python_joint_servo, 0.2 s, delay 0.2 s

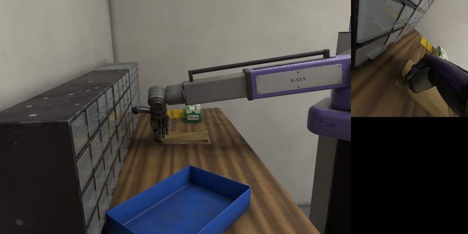R joints 54 82 189 -41 -78 88, 362 -636 30, -4 -4 -100, -70 -71 6, 0, tips 15 40 123, 21 54 121, 4 50 124, -12 48 120, -28 50 106. Torso joints 673. Camera 1093 163 423, -70 -66 -28, -68 73 -3
arm.servo_j([0.947, 1.439, 0.189, -0.709, -1.362, 1.530])
arm.gripper.move(0.000)
arm.move_thumb(0.015, 0.040, 0.123)
arm.move_index(0.021, 0.054, 0.121)
arm.move_middle(0.004, 0.050, 0.124)
arm.move_ring(-0.012, 0.048, 0.120)
arm.move_little(-0.028, 0.050, 0.106)
torso.move(0.673)

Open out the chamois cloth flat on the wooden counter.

arm.servo_j([0.944, 1.426, 0.191, -0.710, -1.357, 1.544])
arm.move_thumb(0.015, 0.050, 0.119)
arm.move_index(0.021, 0.050, 0.119)
arm.move_middle(0.004, 0.046, 0.122)
arm.move_little(-0.028, 0.051, 0.106)
